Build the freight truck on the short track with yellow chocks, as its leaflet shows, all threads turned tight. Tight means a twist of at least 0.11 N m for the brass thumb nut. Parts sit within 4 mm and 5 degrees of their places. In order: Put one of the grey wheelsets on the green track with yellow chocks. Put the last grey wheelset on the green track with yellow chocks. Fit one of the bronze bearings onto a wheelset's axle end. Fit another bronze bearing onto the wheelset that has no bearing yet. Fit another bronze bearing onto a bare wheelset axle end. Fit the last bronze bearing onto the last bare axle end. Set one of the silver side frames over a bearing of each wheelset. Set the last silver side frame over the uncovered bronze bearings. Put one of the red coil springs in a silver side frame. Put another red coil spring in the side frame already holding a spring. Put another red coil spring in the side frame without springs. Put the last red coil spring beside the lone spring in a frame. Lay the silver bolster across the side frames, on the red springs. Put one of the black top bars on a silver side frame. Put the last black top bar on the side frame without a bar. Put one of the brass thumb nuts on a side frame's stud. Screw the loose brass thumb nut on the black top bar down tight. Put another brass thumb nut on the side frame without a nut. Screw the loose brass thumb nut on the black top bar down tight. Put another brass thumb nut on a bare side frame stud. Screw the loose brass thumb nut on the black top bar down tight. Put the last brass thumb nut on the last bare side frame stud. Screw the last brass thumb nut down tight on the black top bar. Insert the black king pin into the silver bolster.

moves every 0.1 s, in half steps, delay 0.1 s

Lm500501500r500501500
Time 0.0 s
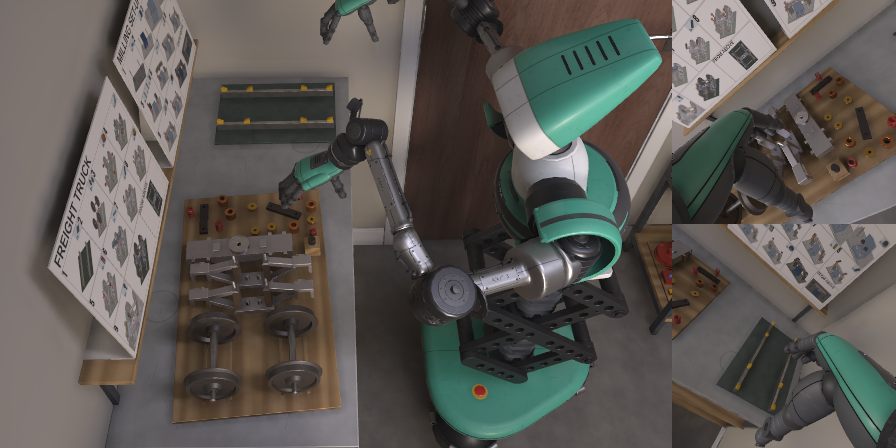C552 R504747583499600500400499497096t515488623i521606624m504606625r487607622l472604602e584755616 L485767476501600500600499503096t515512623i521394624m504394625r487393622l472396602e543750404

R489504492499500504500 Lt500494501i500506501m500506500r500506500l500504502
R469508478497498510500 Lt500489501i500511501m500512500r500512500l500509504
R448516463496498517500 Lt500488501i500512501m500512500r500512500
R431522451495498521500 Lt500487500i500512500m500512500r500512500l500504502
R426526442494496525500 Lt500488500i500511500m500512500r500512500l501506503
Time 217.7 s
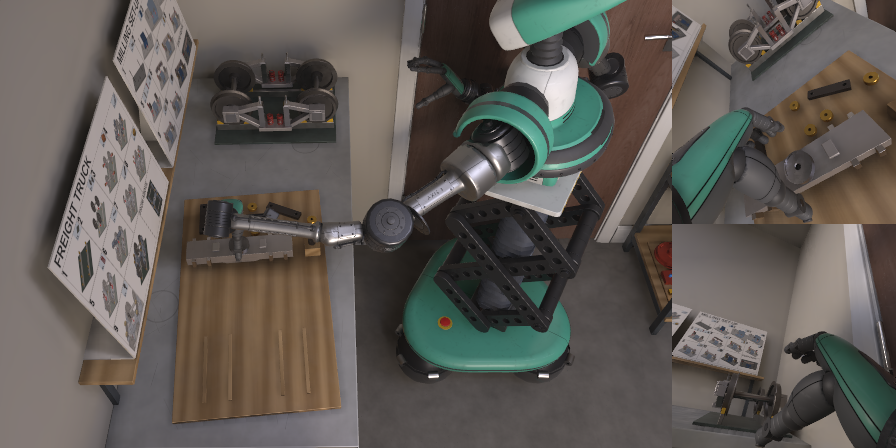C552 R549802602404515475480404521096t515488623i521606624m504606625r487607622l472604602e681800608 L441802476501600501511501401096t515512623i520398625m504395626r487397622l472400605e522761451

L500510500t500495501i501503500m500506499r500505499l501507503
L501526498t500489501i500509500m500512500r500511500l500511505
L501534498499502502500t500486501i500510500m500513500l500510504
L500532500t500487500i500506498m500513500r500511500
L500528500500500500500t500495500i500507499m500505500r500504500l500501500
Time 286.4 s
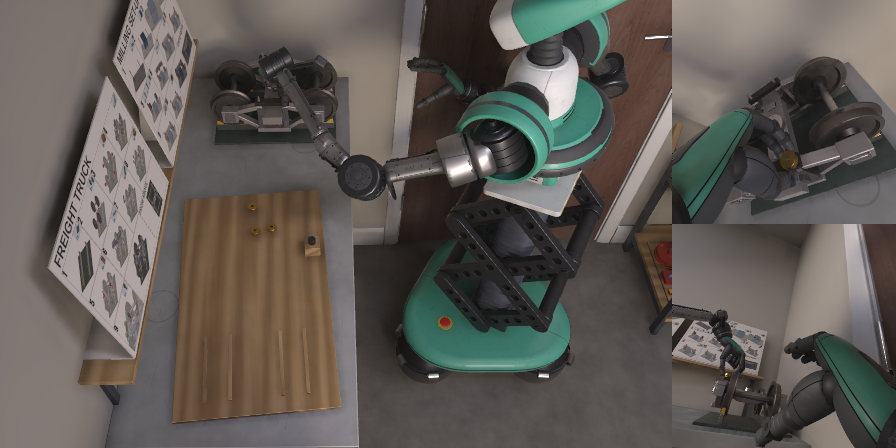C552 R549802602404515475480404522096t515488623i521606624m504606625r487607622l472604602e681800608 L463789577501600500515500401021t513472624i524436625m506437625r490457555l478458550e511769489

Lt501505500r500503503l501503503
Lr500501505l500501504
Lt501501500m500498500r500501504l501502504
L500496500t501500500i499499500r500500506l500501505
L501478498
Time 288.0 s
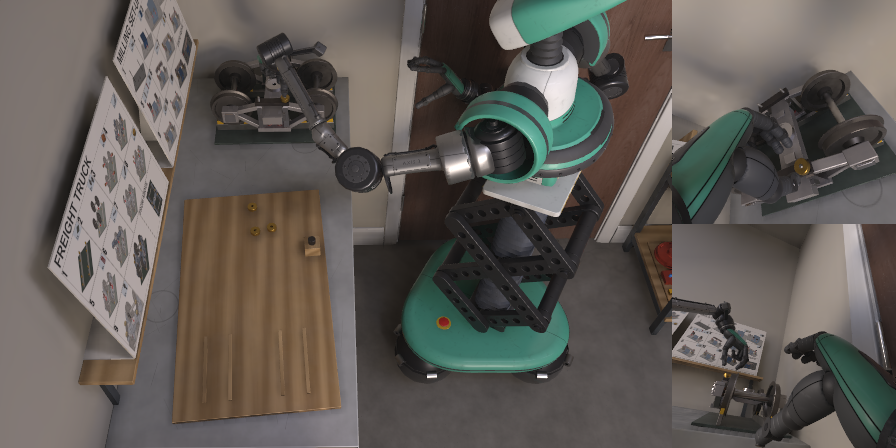C552 R548801602404514477481404522096t515488623i521606624m504606625r487607622l472604602e678800607 L462780579500600500513500401032t515477624i523430625m506430625r490460566l479461559e504765493

B532519476
B534520475
B533520475
B529517477
B523513482
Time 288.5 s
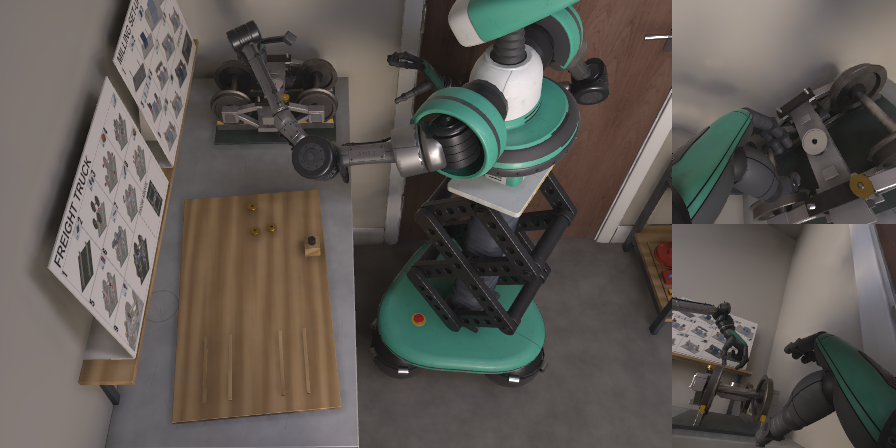C552 R533802609402515485482404524096t515488623i521606624m504606625r487607622l472604602e664800601 L444781593501600500504500400032t515477624i523430625m506430625r490460566l479461559e480765504

B514509490
hold
hold
hold
hold
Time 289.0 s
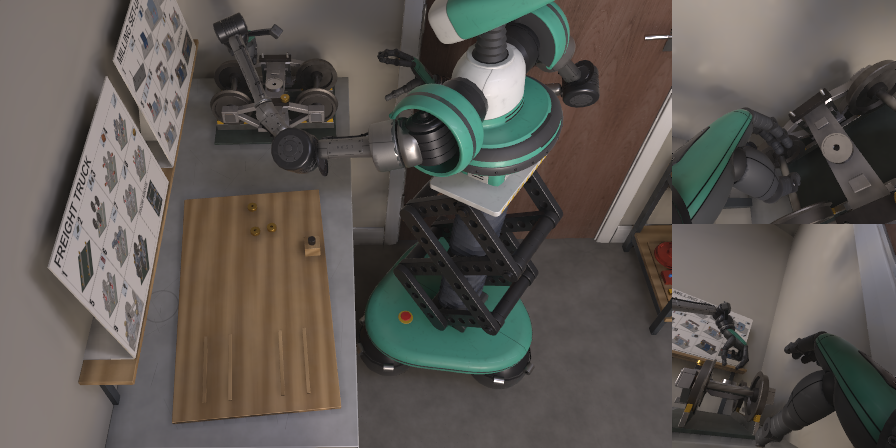C552 R530802610402514488483404524096t515488623i521606624m504606625r487607622l472604602e661800600 L441780597501600500502500400032t515477624i523430625m506430625r490460566l479461559e475765506

hold
hold
hold
hold
hold
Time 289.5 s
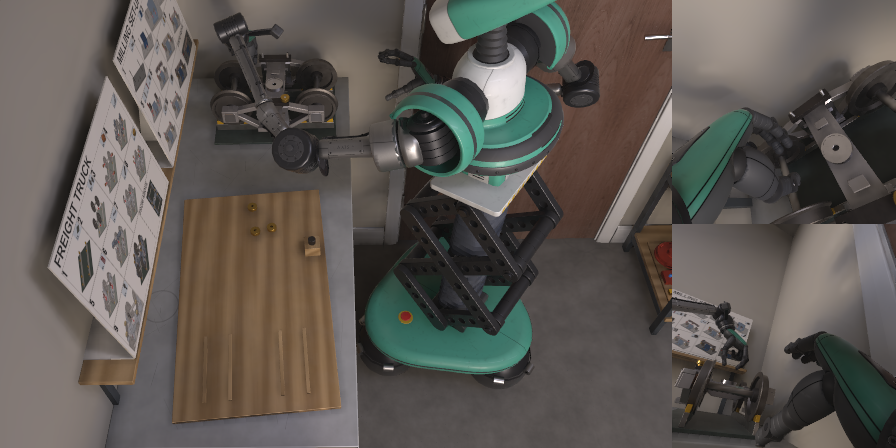C552 R529802610402515488483404524096t515488623i521606624m504606625r487607622l472604602e661800600 L440781597501600500502500400032t515477624i523430625m506430625r490460566l479461559e475765506

hold
L496504478496494499500t500502500i500498500m500498500
L494508454491488499500
L495508431490480500500
L497510414492474501500
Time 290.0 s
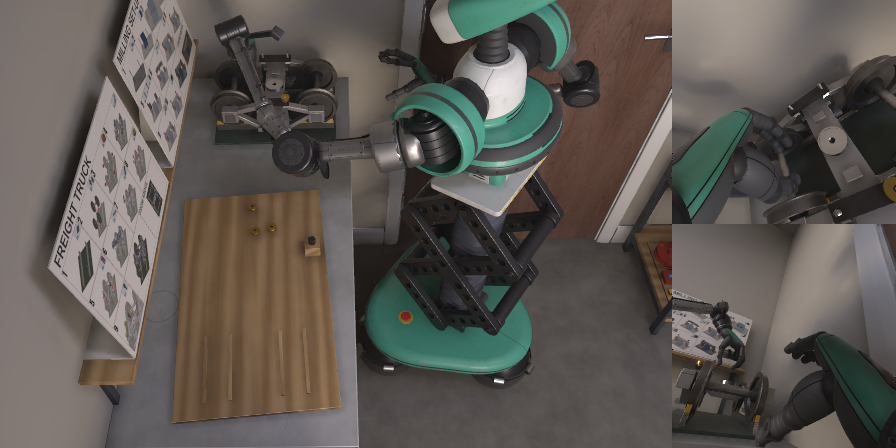C552 R529802611402515488483404524096t515488623i521606624m504606625r487607622l472604602e661800600 L440782590502600496508496400035t515478624i523428625m506428625r490460566l479461559e475766499

L501510412494470501500
L505508417498466503500
L507508421502466504500
L508508423505468503500
L506508419505468503500
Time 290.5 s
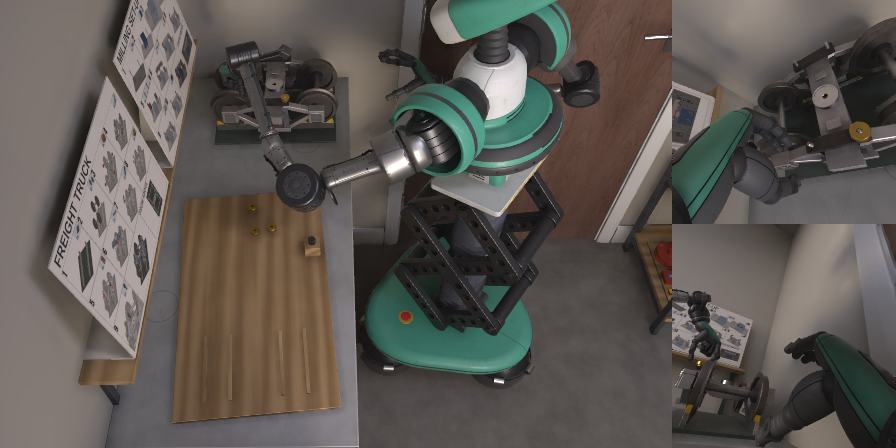C552 R529802610402514488483404524096t515488623i521606624m504606625r487607622l472604602e661800600 L440784567500600495538495408036t514478624i523428625m506428625r490460566l479461559e480768473

L504510415506466502500
L502514411507466497500e548446397
L500520410508468496500
L503528409505468496500
L508536410501468498500
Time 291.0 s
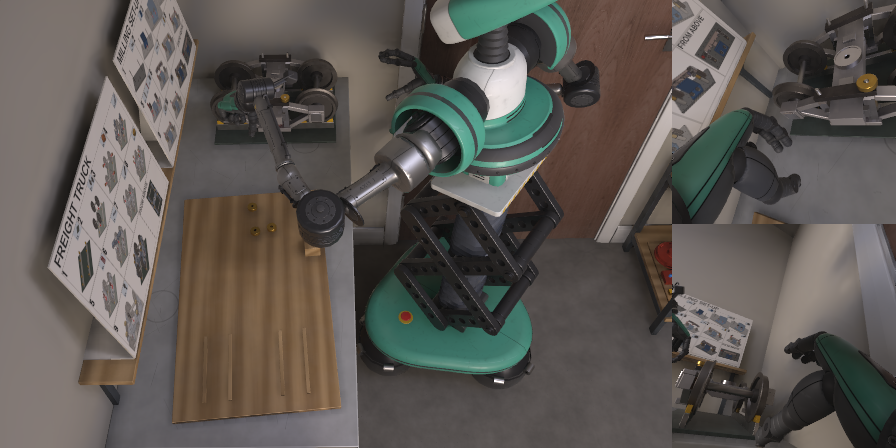C552 R529802610402515488483404524096t515488623i521606624m504606625r487607622l472604602e661800600 L441789543501600502565501424036t515478624i523428625m506428625r490460566l479461559e494750446

L509540411498468499500
L509542411498470499500e561400472
L508544413498470499500
L509544418497470500500
L507546434497478500500
